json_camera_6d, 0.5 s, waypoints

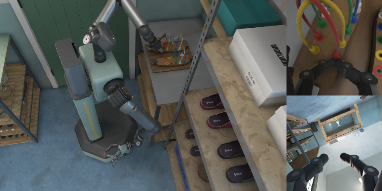R -264 430 1706, -94 30 -16, 31 61 -73, 22, tips 0 -21 145, 23 103 129, 0 19 147, -23 103 129. L 138 -357 1733, 43 17 88, 42 83 -37, 0, tips 0 9 141, 23 -88 140, 0 -3 144, -23 -88 140. Base. Camera 2089, 4 -54 -84
{"right": {"position": [-0.264, 0.430, 1.706], "rotation": [0.124, 0.736, 0.666, 0.315, 0.607, -0.729], "gripper": 0.022, "thumb": [0.000, -0.021, 0.145], "index": [0.023, 0.103, 0.129], "middle": [0.000, 0.019, 0.147], "ring": [-0.023, 0.103, 0.129]}, "left": {"position": [0.138, -0.357, 1.733], "rotation": [0.799, -0.527, -0.289, 0.416, 0.832, -0.368], "gripper": 0.000, "thumb": [0.000, 0.009, 0.141], "index": [0.023, -0.088, 0.140], "middle": [0.000, -0.003, 0.144], "ring": [-0.023, -0.088, 0.140]}, "base": [0.000, 0.000, 0.000]}

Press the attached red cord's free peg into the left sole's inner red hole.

{"right": {"position": [-0.264, 0.430, 1.706], "rotation": [0.125, 0.736, 0.666, 0.315, 0.607, -0.730], "gripper": 0.022, "thumb": [0.000, -0.021, 0.145], "index": [0.023, 0.103, 0.129], "middle": [0.000, 0.019, 0.146], "ring": [-0.023, 0.103, 0.129]}, "left": {"position": [0.138, -0.358, 1.730], "rotation": [0.803, -0.524, -0.285, 0.414, 0.833, -0.367], "gripper": 0.018, "thumb": [0.000, 0.021, 0.145], "index": [0.023, -0.102, 0.130], "middle": [0.000, -0.020, 0.146], "ring": [-0.023, -0.102, 0.130]}, "base": [0.000, 0.000, 0.000]}
